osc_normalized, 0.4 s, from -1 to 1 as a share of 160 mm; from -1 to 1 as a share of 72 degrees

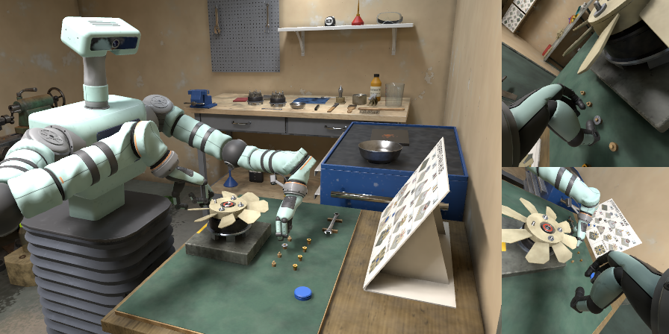R 431 -169 194, 1 0 -100, 82 57 1, 14, tips 14 20 91, 14 58 92, 6 36 62. L 582 25 45, -1 0 -100, 0 100 0, 14, tips 14 -21 91, 14 -58 91, 5 -37 62. Base. Camera 885 -912 583, -37 87 -32, 93 37 -4

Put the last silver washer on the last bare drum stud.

[0.000, 0.000, 0.000, 0.000, 0.000, 0.000, 0.65, 0.000, 0.000, 0.000, 0.000, 0.000, 0.000, 0.000, 0.000, 0.000, -0.003, 0.003, -0.059, 0.000, 0.000, 0.000, 0.64, 0.000, 0.000, 0.000, 0.000, 0.000, 0.000, 0.000, 0.000, 0.000, 0.000, 0.000, 0.000]
